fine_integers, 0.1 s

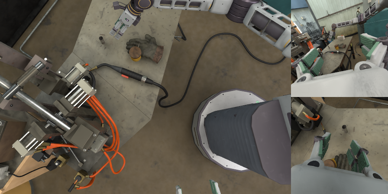R 684 -639 155, 59 11 -80, -44 -79 -43, 60. L 511 67 342, -4 -100 -7, -100 5 -3, 112. Camera 639 -174 1082, -2 -13 -99, -98 20 0
68378,-63864,15473,-25998,8327,-8025,6030,51088,6700,34193,12111,-13090,11687,11200

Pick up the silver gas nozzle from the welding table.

70916,-64132,14640,-27327,6949,-9056,6030,51064,6701,34206,12094,-13091,11700,11200
